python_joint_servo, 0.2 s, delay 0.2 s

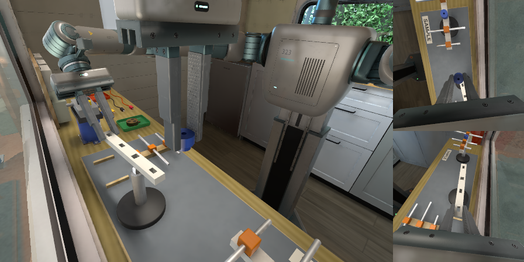R joints 91 36 -86 62 -55 80 -71, 746 -194 181, -5 63 -78, 100 8 0, 24. L joints 107 13 -89 60 -78 102 137, 725 82 298, 0 0 -100, 100 -1 0, 28. Torso joints 751. Base. Camera 872 259 436, -61 -62 -49, -73 68 5
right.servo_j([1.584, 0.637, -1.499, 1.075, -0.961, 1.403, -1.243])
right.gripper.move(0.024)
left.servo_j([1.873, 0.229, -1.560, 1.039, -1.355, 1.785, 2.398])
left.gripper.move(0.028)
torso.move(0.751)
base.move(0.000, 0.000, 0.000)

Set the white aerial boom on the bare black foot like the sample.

right.servo_j([1.558, 0.640, -1.502, 1.077, -0.965, 1.382, -1.260])
right.gripper.move(0.000)
left.gripper.move(0.000)
